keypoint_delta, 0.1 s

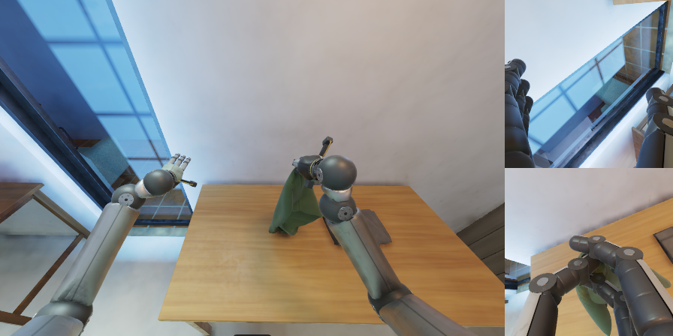R 176 378 457, -1 59 81, 94 28 -19, 0, tips 0 3 140, 23 -10 140, 0 17 151, -23 -10 140. L -318 475 523, -22 57 79, -38 70 -61, 126, tips 0 76 145, 23 -74 147, 0 -74 147, -23 -74 147. Base. Head 0 40. Camera 854, 0 65 76, 100 0 0

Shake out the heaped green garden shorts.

R487531518497501499496502499t500516489i500500500m500470487r500500500 L500500500 B500500500
